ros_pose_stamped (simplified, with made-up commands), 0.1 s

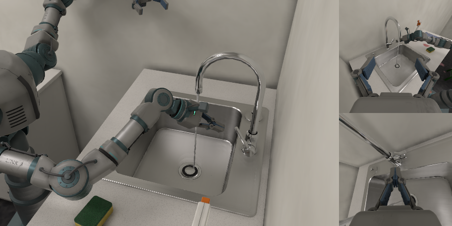R 736 48 132, 82 23 -52, -8 -86 -50, 0. L 454 407 358, 64 -73 -26, -75 -66 1, 96. Camera 736 -746 791, -15 78 -61, 98 19 0
right_pose: {position: {x: 0.7361, y: 0.0477, z: 0.1322}, orientation: {x: -0.859, y: 0.154, z: -0.440, w: 0.211}}
right_gripper: {position: 0.0000}
left_pose: {position: {x: 0.4535, y: 0.4069, z: 0.3580}, orientation: {x: 0.724, y: -0.325, z: 0.554, w: 0.254}}
left_gripper: {position: 0.0960}

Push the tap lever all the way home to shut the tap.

right_pose: {position: {x: 0.7361, y: 0.0479, z: 0.1321}, orientation: {x: -0.859, y: 0.154, z: -0.440, w: 0.211}}
left_pose: {position: {x: 0.4537, y: 0.4071, z: 0.3578}, orientation: {x: 0.723, y: -0.325, z: 0.554, w: 0.253}}
